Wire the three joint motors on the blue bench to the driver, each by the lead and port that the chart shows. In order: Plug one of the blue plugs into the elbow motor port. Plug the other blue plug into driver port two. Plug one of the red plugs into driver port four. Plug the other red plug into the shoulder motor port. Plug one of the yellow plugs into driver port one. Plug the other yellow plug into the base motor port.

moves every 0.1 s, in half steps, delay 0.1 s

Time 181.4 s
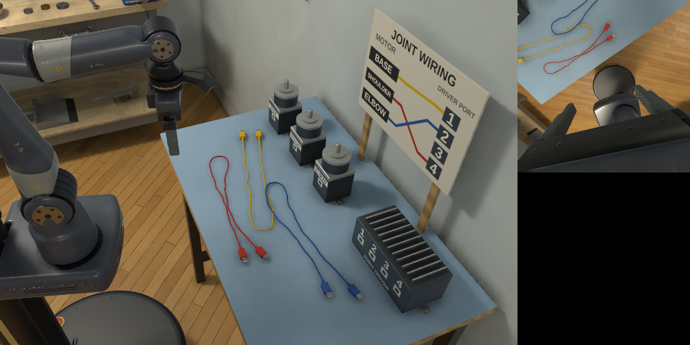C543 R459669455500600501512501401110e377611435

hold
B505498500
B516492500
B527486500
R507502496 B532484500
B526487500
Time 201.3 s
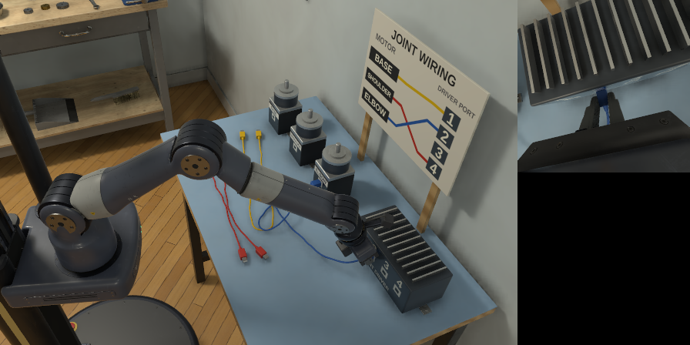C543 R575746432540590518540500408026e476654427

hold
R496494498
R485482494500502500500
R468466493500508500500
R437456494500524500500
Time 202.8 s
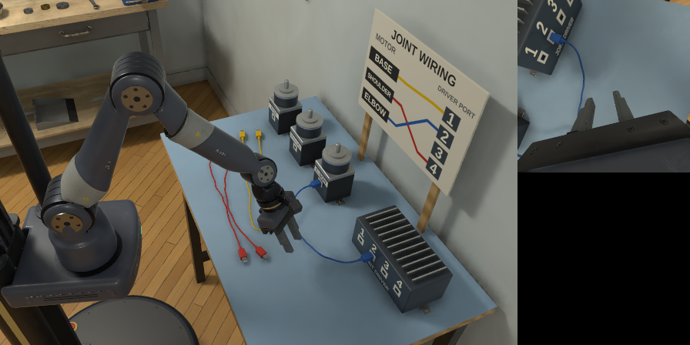C543 R523740436537589473441500419036e445624442

R391520514500570500500
R396528515500566500500
R417530512501552502500
R444526507501536502500
R471516502501520502500
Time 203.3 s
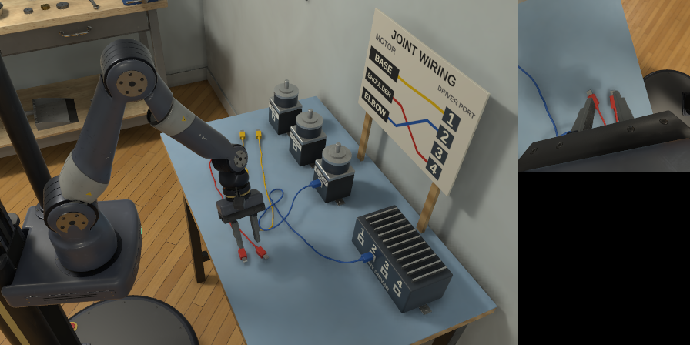C543 R498746440518589458407501462036e443624449

hold
hold
hold
hold
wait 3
R501520502500502500497
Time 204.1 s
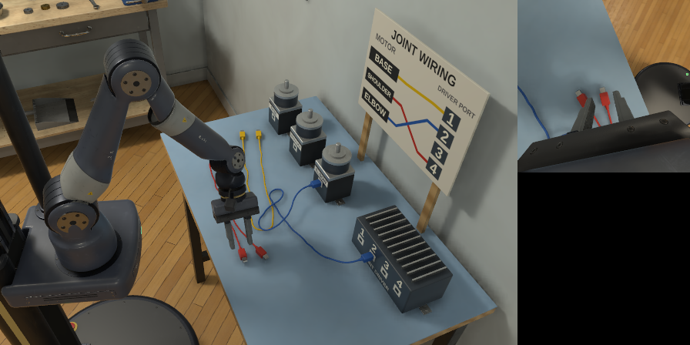C543 R495748440515589457405500468036e443624449

R502538503
R501544502500502500500
R498540501
R498524501
hold
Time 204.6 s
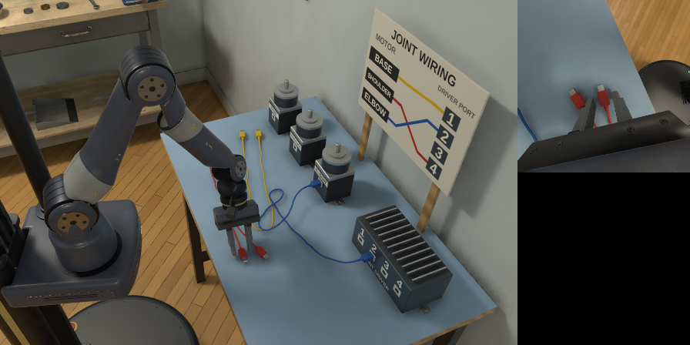C543 R496758441514589457405500469033e451630453

hold
R499498498500500500467
hold
hold
hold
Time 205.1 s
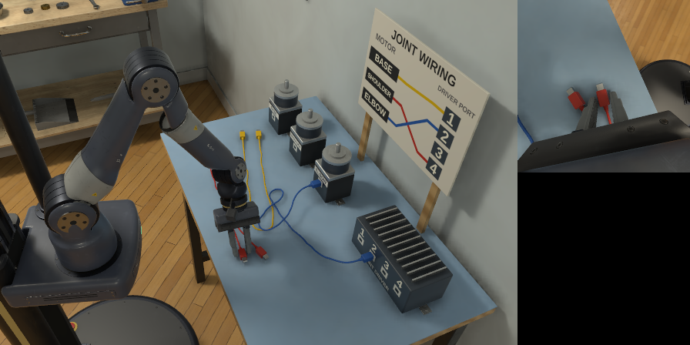C543 R496758441514589457405500469018e451630453

hold
hold
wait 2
R499478498
R504454495500496500500
R525432483500484500500
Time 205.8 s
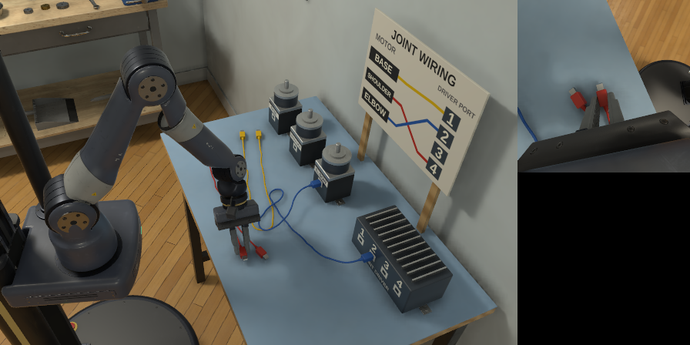C543 R496753441514589457405500468017e448627451

R549422470500468500500
R575444453500450500500
R594476442500436500500
R605496438500432500500
R604502441501432497500
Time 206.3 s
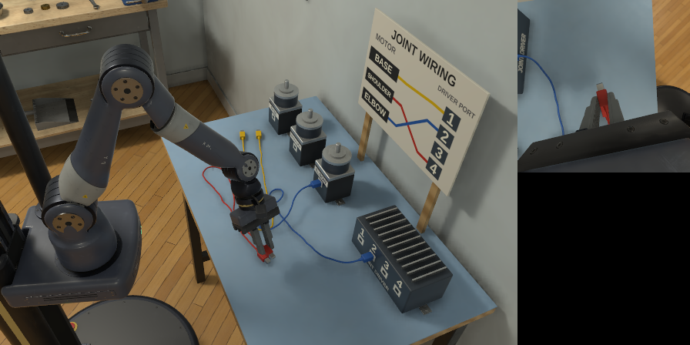C543 R518741428532589469431499428017e445624439

R590504449501438497500
R577502454499446498500
R570502458499450498500
R569502459499452498500
R567502460499454498500
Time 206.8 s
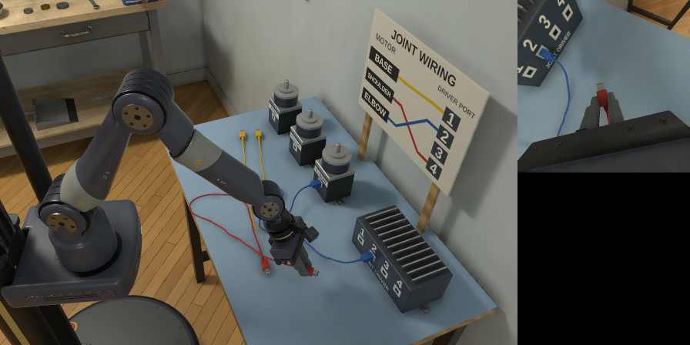C543 R540742415544589489476500403017e454630428

R568502457500452500500
R576504455500446500500
R584506454500440500500
R596510462500444500500
R604516476499452498500
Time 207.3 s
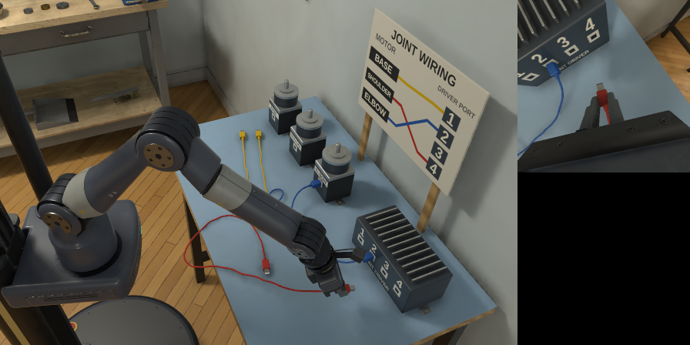C543 R562744404543589512525501403017e468645415

R587520495499468498500
R560516508499486498500
R531506510
R509500504
hold
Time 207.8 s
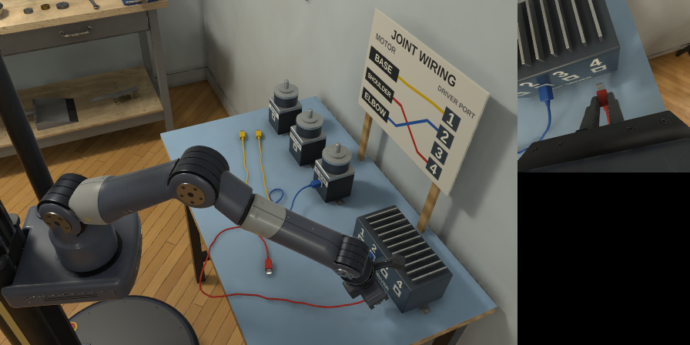C543 R576747404542589518539500408017e477659413

hold
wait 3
R497496499
hold
hold
hold
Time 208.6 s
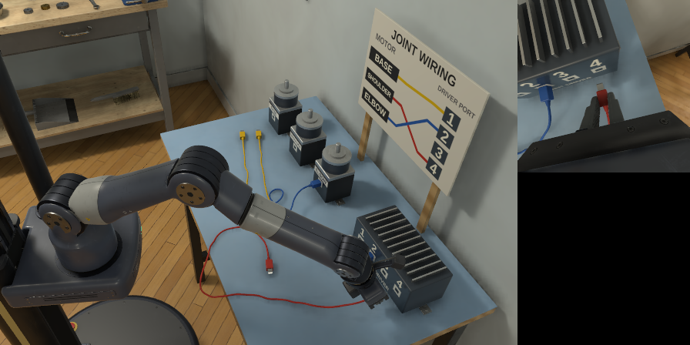C543 R576747404542589518539500408017e477659413

R511496499502498499500
R522492499
R523494501
R516496505
R515498506
R513498506
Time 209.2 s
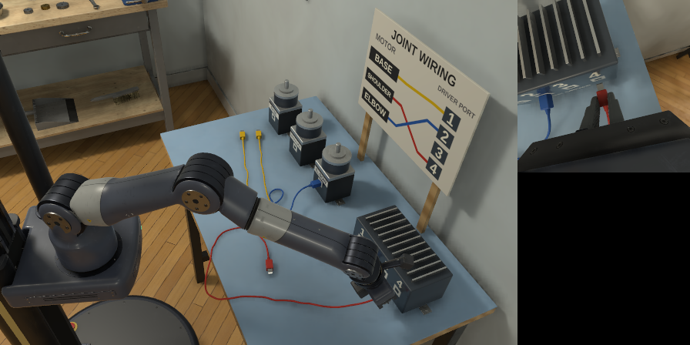C543 R581746404542589519540500408017e480665413

R513498506
R513498506
R515498506
R517498506
R517498506
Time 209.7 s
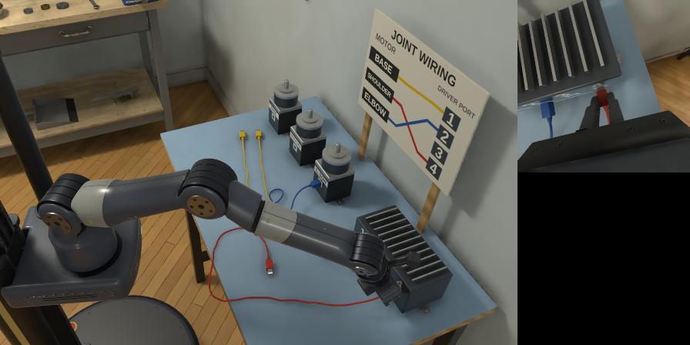C543 R584746406541589519540501408017e482669414

R521498509
hold
hold
R508498502
R503498501500500496519
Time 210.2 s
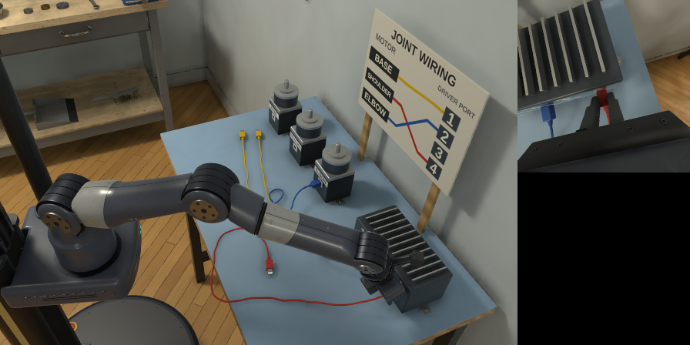C543 R585746406540590519540501408017e482671414

R500498500
hold
hold
R496494498
R486480496500502500500
